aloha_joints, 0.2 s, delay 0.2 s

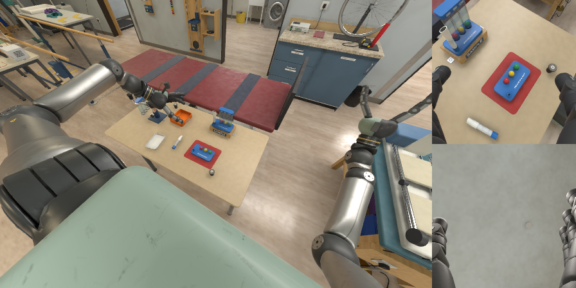R joints 30 -1 11 70 -22 40 -126, 773 -237 1308, 63 10 77, 26 91 -33, 126, tips 0 -75 145, 23 74 147, 0 74 147, -23 74 147. L joints -16 78 20 88 -67 31 125, 500 484 1108, 44 -61 -65, -81 -58 0, 118, tips 0 69 145, 23 -103 129, 0 -67 146, -23 -102 129. Torso joints 872. Base. Head 32 53. Camera 117 40 1590, 50 32 -80, 53 -85 0
[-0.281, 1.367, 0.348, 1.535, -1.162, 0.538, 2.181, 0.94, 0.000, 0.069, 0.145, 0.023, -0.103, 0.129, 0.000, -0.067, 0.146, -0.023, -0.102, 0.129, 0.525, -0.021, 0.187, 1.213, -0.379, 0.701, -2.193, 1.00, 0.000, -0.075, 0.145, 0.023, 0.074, 0.147, 0.000, 0.074, 0.147, -0.023, 0.074, 0.147, 0.872, 0.000, 0.000, 0.000, 0.559, 0.933]

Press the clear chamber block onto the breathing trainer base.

[-0.281, 1.368, 0.345, 1.534, -1.160, 0.539, 2.181, 0.94, 0.000, 0.068, 0.145, 0.023, -0.102, 0.129, 0.000, -0.067, 0.146, -0.023, -0.102, 0.129, 0.525, -0.022, 0.187, 1.212, -0.378, 0.701, -2.193, 1.00, 0.000, -0.075, 0.145, 0.023, 0.074, 0.147, 0.000, 0.074, 0.147, -0.023, 0.074, 0.147, 0.872, -0.022, 0.092, -0.042, 0.558, 0.933]
